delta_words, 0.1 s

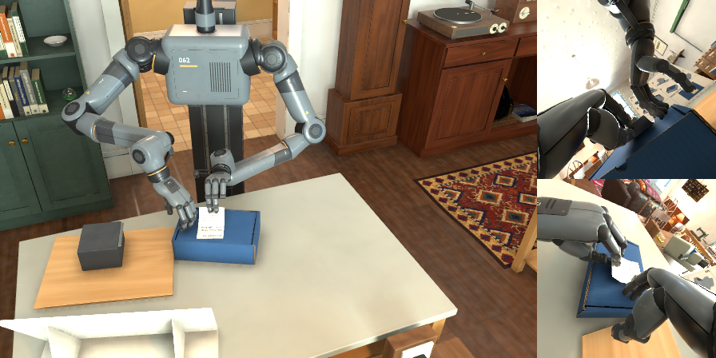R -256 933 1118, -10 99 5, 83 11 -55, 56, tips 17 11 124, 27 83 125, 6 83 125, -16 83 121. L -158 924 1144, 4 57 -82, 4 82 57, 0, tips 17 -40 123, 24 -53 124, 6 -53 124, -14 -42 57. Base. Camera 1829, 1 58 81, 100 -1 0

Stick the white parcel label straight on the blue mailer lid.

R left 1 down 6 away 1 tipaway 1 tipleft 1 open 2t500500500i500499500m500503501r500500500 L left 1 tipaway 0t502492498i500504499m500504498r500500500 B500500500
